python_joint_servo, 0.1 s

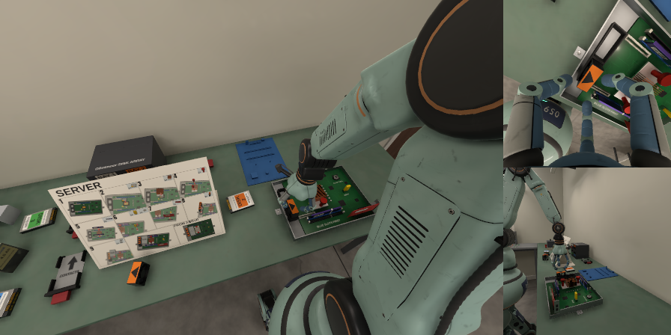R joints 9 9 140 8 26 71, 296 -38 104, 1 4 -100, 5 -100 -4, 51, tips 0 -34 147, 29 17 147, -29 17 146. Torso joints 300. Base. Camera 43 189 695, 59 -17 -79, -27 -96 0
arm.servo_j([0.157, 0.152, 2.440, 0.137, 0.447, 1.237])
arm.gripper.move(0.051)
arm.move_thumb(0.000, -0.034, 0.147)
arm.move_index(0.029, 0.017, 0.147)
arm.move_middle(-0.029, 0.017, 0.146)
torso.move(0.300)
base.move(0.000, 0.000, 0.000)

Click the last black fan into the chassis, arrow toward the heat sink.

arm.servo_j([0.020, 0.102, 2.421, 0.072, 0.519, 1.173])
arm.move_index(0.029, 0.017, 0.146)
